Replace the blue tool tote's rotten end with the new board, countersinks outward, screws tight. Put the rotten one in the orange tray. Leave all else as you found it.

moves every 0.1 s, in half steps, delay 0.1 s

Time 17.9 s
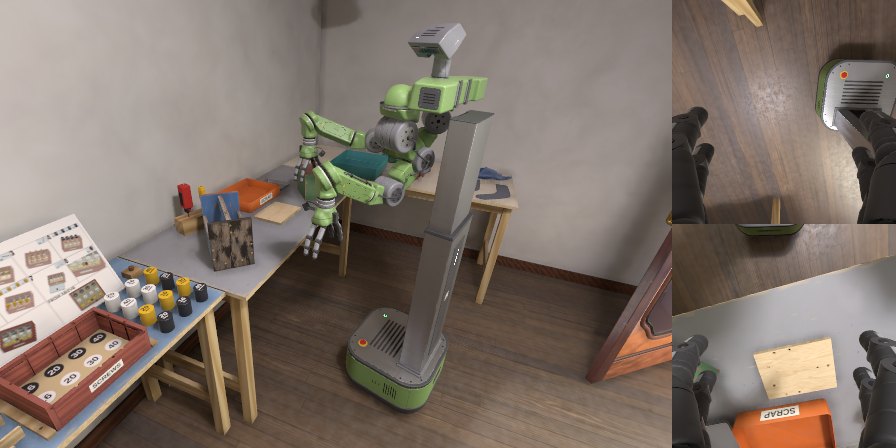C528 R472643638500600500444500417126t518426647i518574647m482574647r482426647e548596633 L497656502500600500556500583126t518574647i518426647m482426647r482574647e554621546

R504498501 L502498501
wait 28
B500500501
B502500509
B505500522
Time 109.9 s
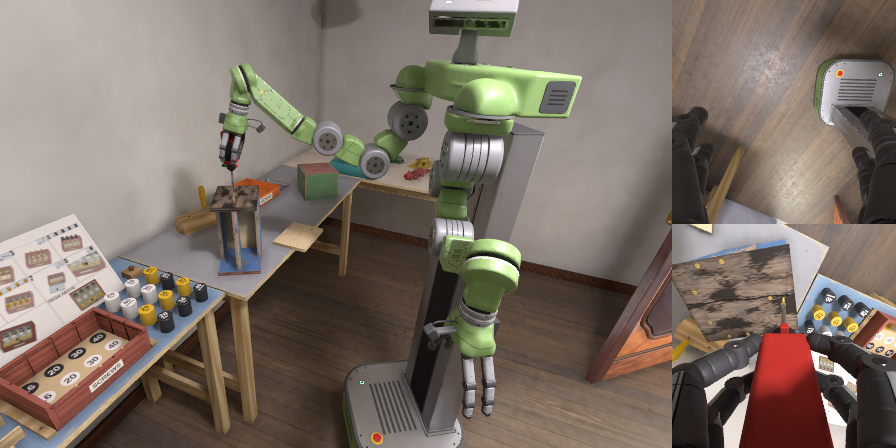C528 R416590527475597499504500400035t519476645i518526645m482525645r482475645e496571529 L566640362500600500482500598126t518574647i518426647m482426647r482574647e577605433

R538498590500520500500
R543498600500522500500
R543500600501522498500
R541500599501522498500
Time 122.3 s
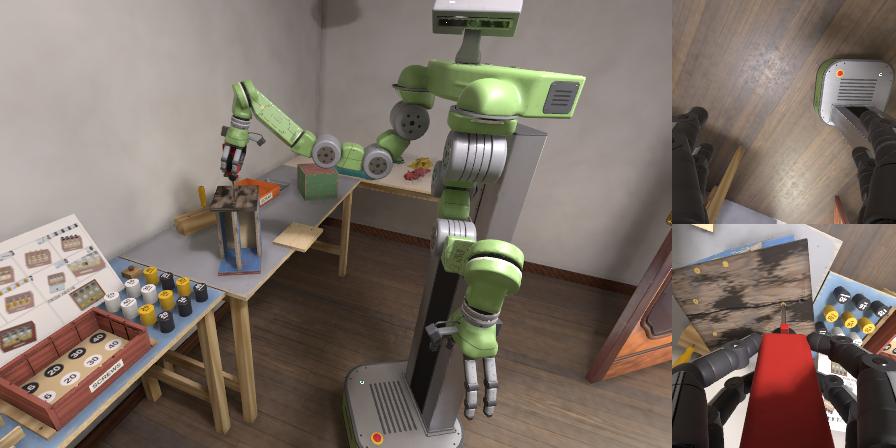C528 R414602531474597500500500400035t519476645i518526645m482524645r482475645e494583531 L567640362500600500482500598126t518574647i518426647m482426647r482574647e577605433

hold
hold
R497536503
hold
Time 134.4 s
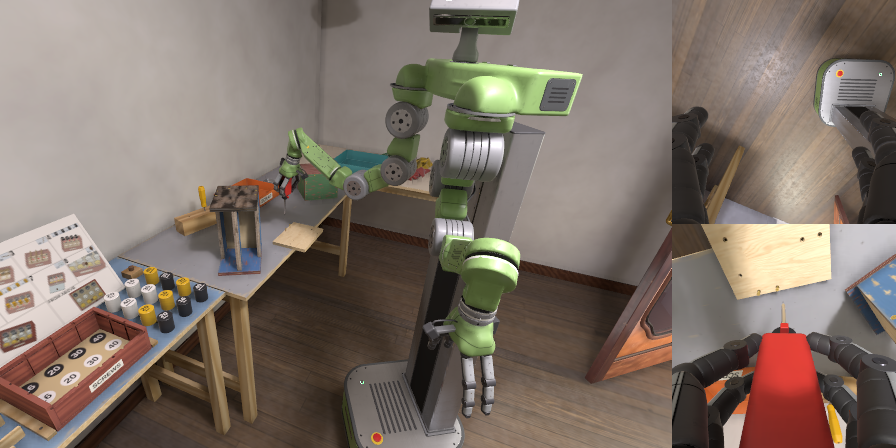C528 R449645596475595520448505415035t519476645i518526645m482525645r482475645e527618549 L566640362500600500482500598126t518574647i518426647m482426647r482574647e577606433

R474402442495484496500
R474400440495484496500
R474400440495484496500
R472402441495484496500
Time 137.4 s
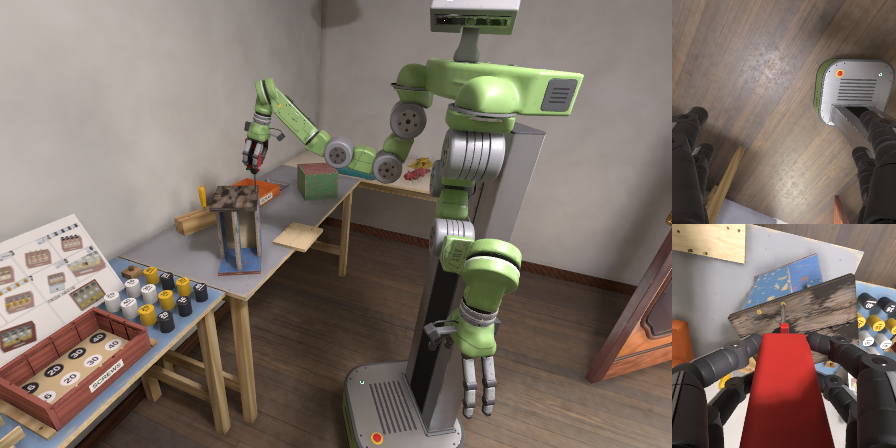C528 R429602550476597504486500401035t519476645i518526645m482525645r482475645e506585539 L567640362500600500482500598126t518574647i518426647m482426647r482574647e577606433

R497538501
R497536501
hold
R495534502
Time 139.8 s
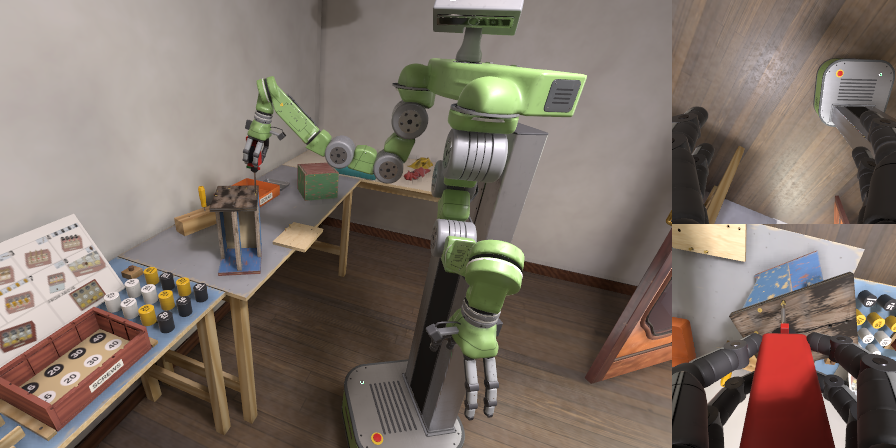C528 R429600550474597504486500401035t519476645i518526645m482524645r482475645e506585539 L567640362500600500482500598126t518574647i518426647m482426647r482574647e577606433

R497536503
hold
hold
R495538502
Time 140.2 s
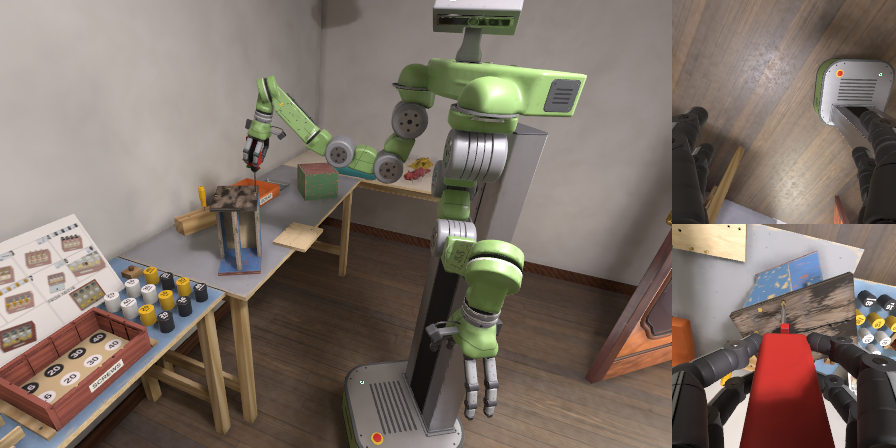C528 R429600550474597504486500401035t519476645i518526645m482524645r482475645e506585539 L567640362500600500482500598126t518574647i518426647m482426647r482574647e577606433

R495538502
hold
hold
R497538503
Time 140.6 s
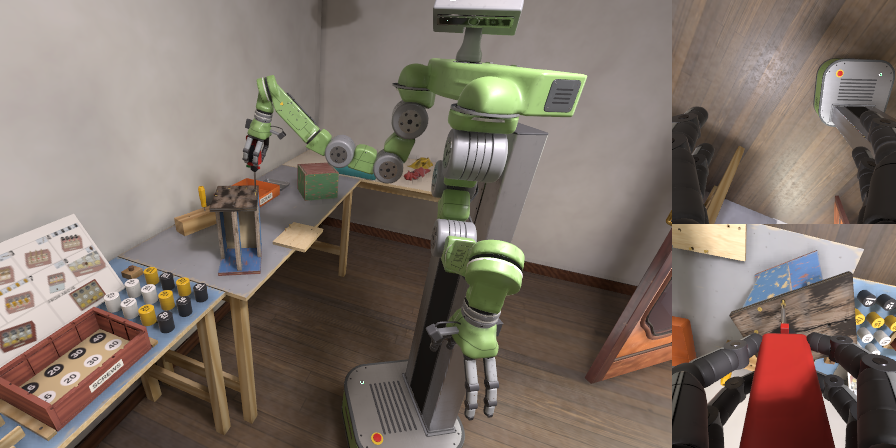C528 R429599550474596504486500401035t519476645i518527645m482524645r482475645e506584539 L567640362500600500482500598126t518574647i518426647m482426647r482574647e577606433

hold
hold
hold
hold
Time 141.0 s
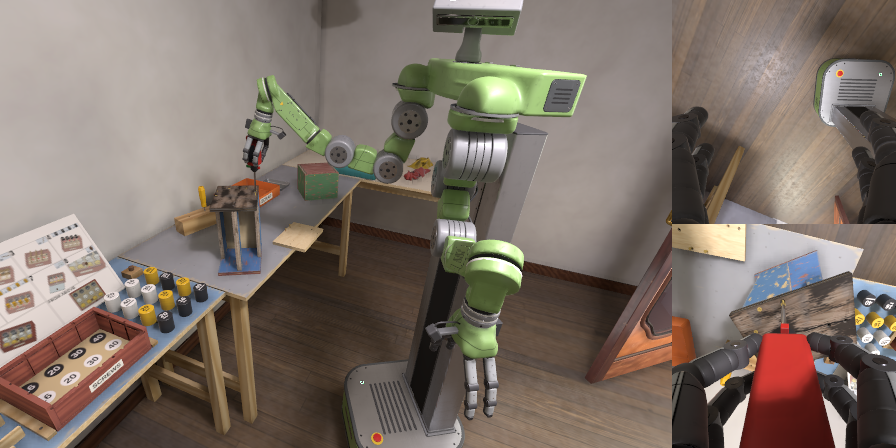C528 R429599550474597504486500401035t519476645i518527645m482524645r482475645e506584539 L567640362500600500482500598126t518574647i518426647m482426647r482574647e577606433

R495524502
R495512502
R495502502e502482501 Le500502500
R499492504
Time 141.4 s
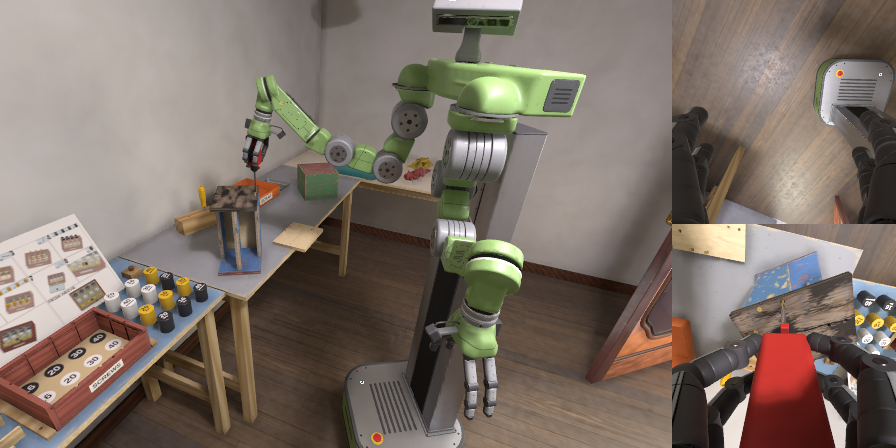C528 R429599550475597504486500401035t519476645i518526645m482524645r482475645e506583539 L567640362500600500482500598126t518574647i518426647m482426647r482574647e577606433

R501488503
R504482499
R507474498
R507470498
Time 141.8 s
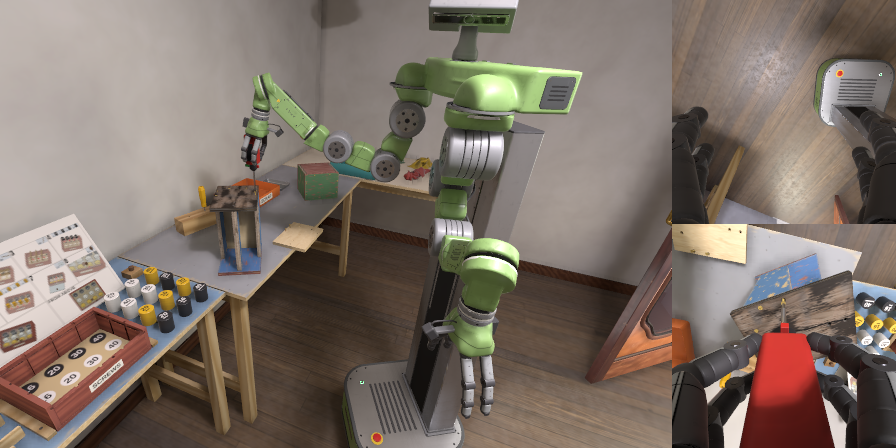C528 R428598550477597503486500401035t519476645i518526645m482524645r482475645e506580539 L566640362500600500482500598126t518574647i518426647m482426647r482574647e577605433

R504466501
R502466501
R502476501
hold
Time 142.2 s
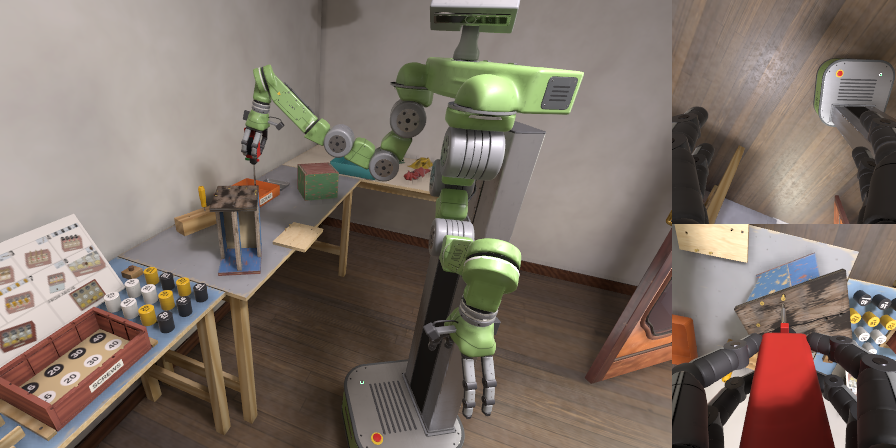C528 R428591550477597503486500401035t519476645i518526645m482524645r482475645e506574539 L566640362500600500482500598126t518574647i518426647m482426647r482574647e577605433

hold
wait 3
R504498499
hold
hold
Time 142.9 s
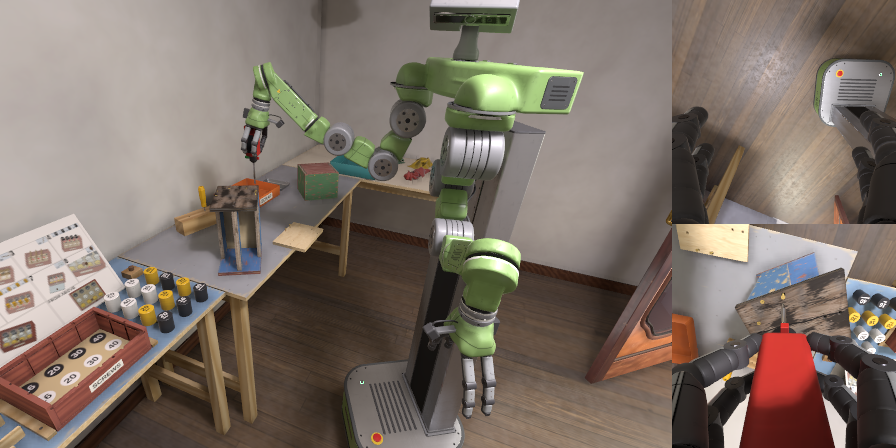C528 R428591550477597503486500401035t519476645i518526645m482524645r482475645e506574539 L566640362500600500482500598126t518574647i518426647m482426647r482574647e577605433

hold
R504502501
R500520500
R496538499
R497530497
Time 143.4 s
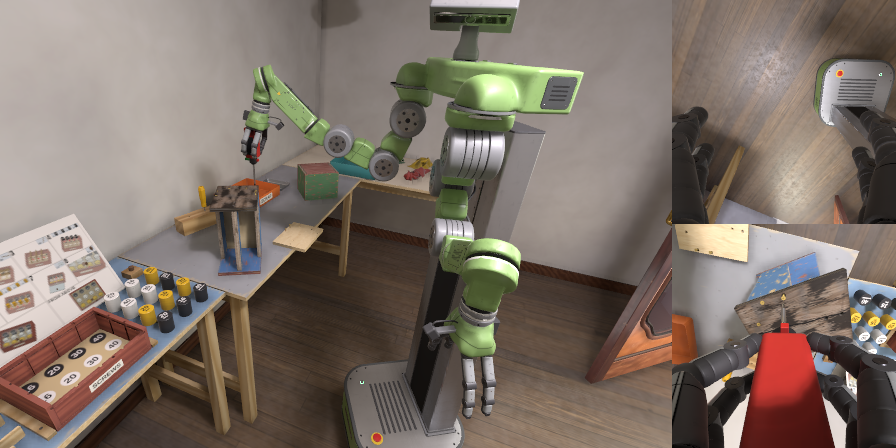C528 R428594551477597503486500401035t519476645i518526645m482524645r482475645e506575539 L566640362500600500482500598126t518574647i518426647m482426647r482574647e577606433

R500510500
hold
hold
hold
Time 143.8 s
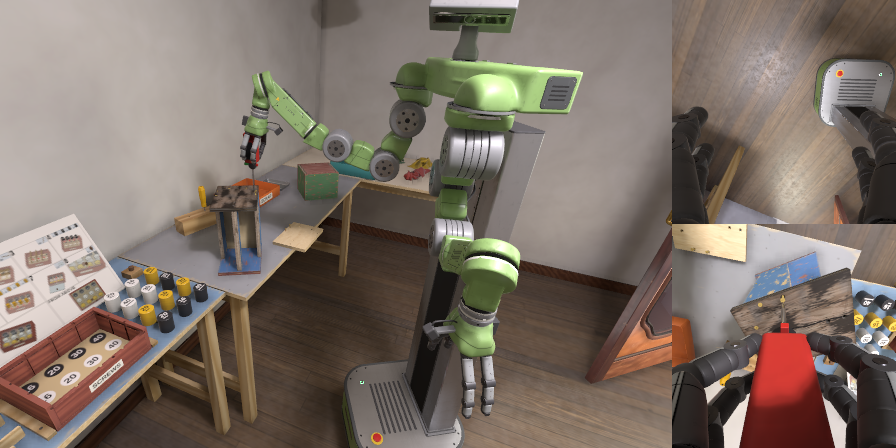C528 R427597550477597503486500401035t519476645i518526645m482524645r482475645e505579539 L566640362500600500482500598126t518574647i518426647m482426647r482574647e577606433

hold
hold
R506498500
R511502500
R510508501
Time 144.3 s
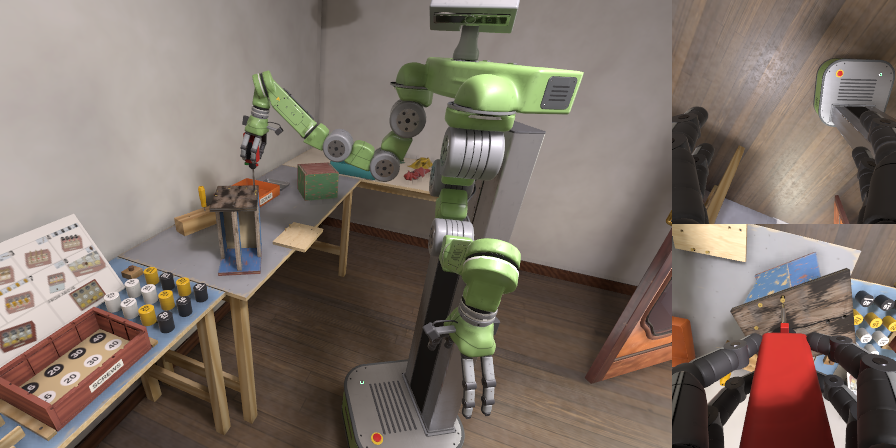C528 R427597550477597503486500401035t519476645i518526645m482524645r482475645e505579539 L566640362500600500482500598126t518574647i518426647m482426647r482574647e577606433

R506514500
R504520499
R503526499501500498500
R502534501
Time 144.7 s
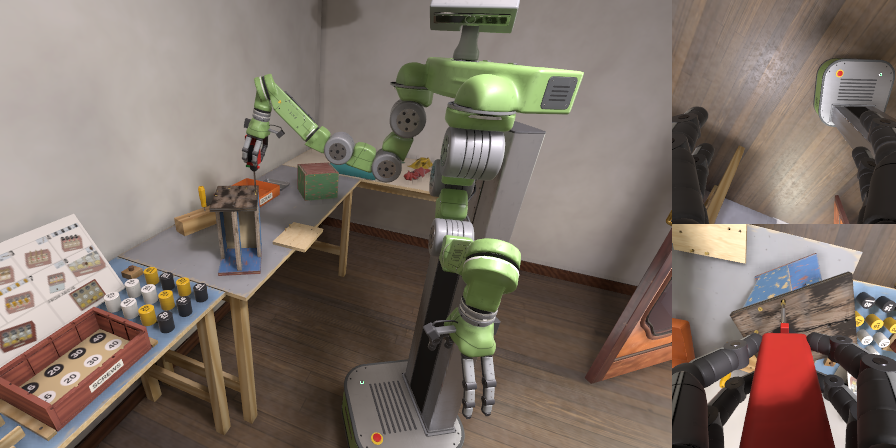C528 R428599550476597503486500401035t519476645i518526645m482524645r482475645e506582539 L566640362500600500482500598126t518574647i518426647m482426647r482574647e577606433

R499540502
hold
hold
hold
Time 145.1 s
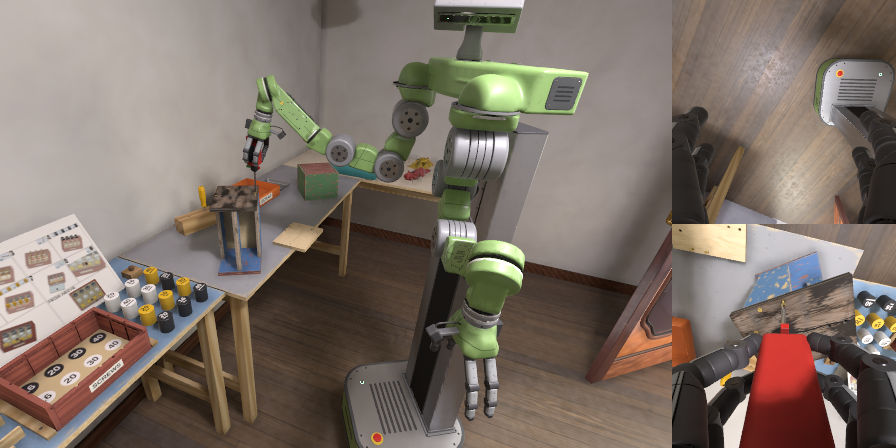C528 R429599550475597504486501401035t519476645i518527645m482524645r482475645e506583539 L567641362500600500482500598126t518574647i518426647m482426647r482574647e577606433

hold
R497536503
hold
hold
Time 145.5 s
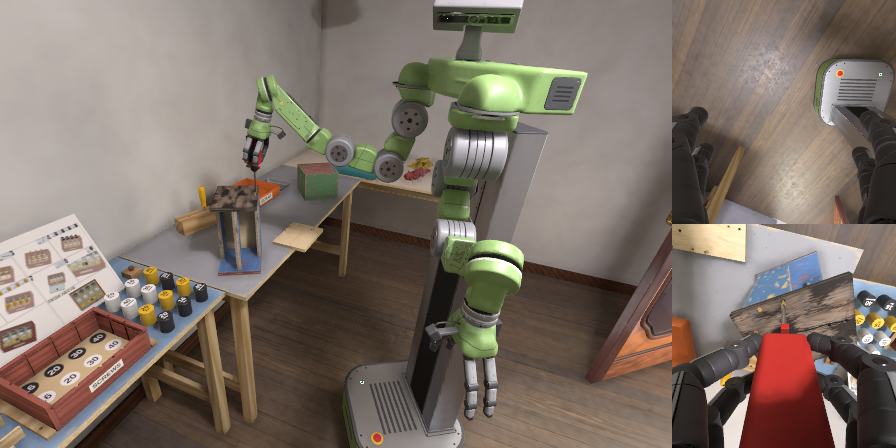C528 R429599550475597504486500401035t519476645i518527645m482524645r482475645e506583539 L567640362500600500482500598126t518574647i518426647m482426647r482574647e577606433

hold
R496534505
hold
hold
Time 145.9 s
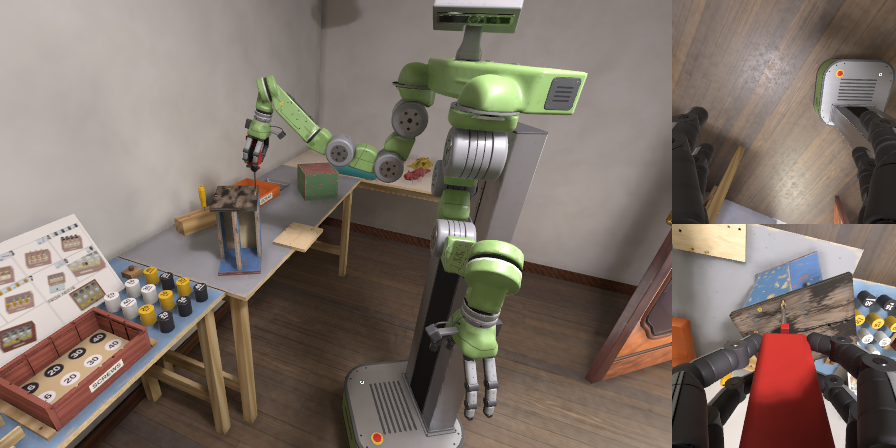C528 R429599550475597504486500401035t519476645i518527645m482524645r482475645e506583539 L567640362500600500482500598126t518574647i518426647m482426647r482574647e577606433

hold
hold
R497524503
R497512503
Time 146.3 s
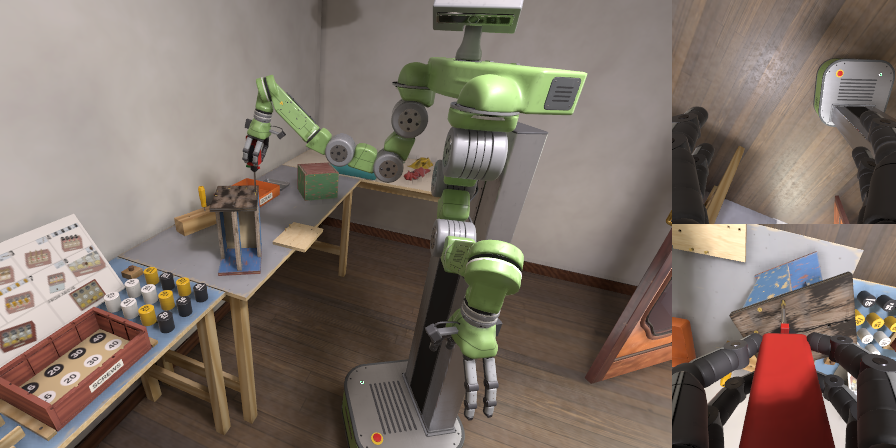C528 R429599550475597504486500401035t519476645i518527645m482524645r482475645e506583539 L567640362500600500482500598126t518574647i518426647m482426647r482574647e577606433

R497502503
R499494502e503486499
R502490501
R504484499
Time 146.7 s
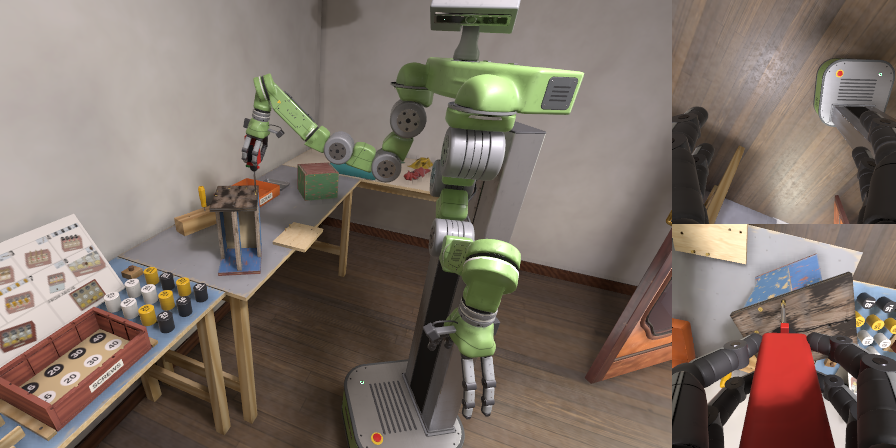C528 R428599550477597504486500401035t519476645i518526645m482524645r482475645e506581539 L566640362500600500482500598126t518574647i518426647m482426647r482574647e577606433

R506476500
R506470500
R504464499
R502466501
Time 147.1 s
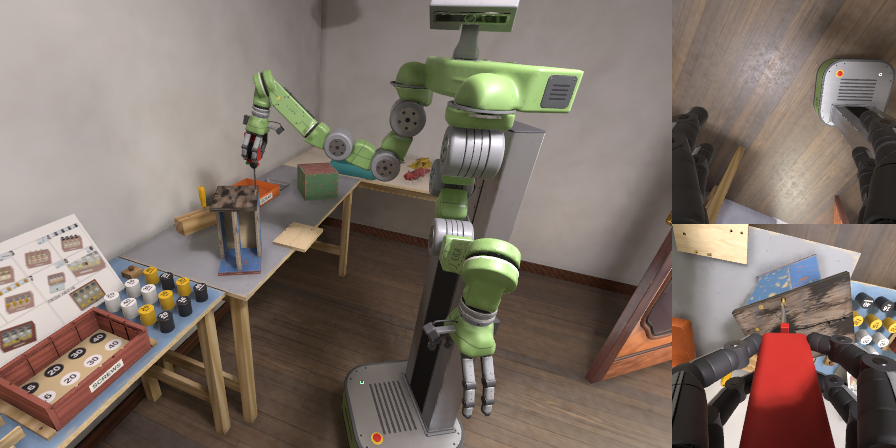C528 R428595550477597503486500401035t519476645i518526645m482524645r482475645e506577539 L566640362500600500482500598126t518574647i518426647m482426647r482574647e577605433

R502478501
R503490499
Re514482496
R504496499
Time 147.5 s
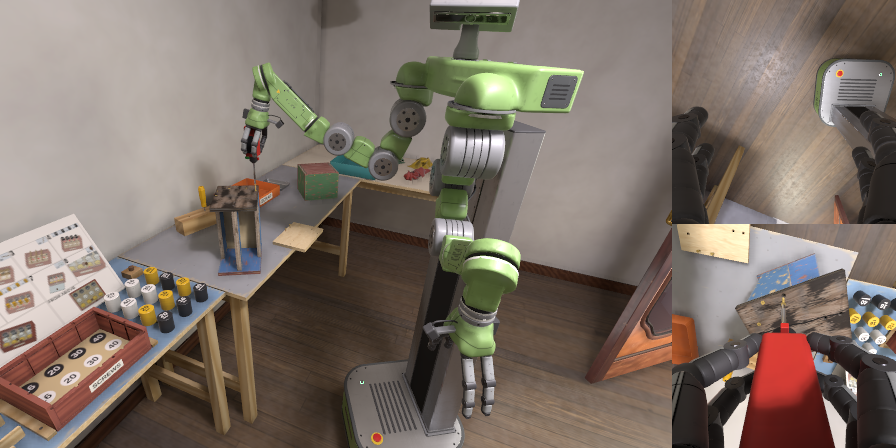C528 R428591550477597503486500401035t519476645i518526645m482524645r482475645e506573539 L566640362500600500482500598126t518574647i518426647m482426647r482574647e577605433

hold
hold
R510498514500504500500
R522498535500510500500
R536502561500516500500
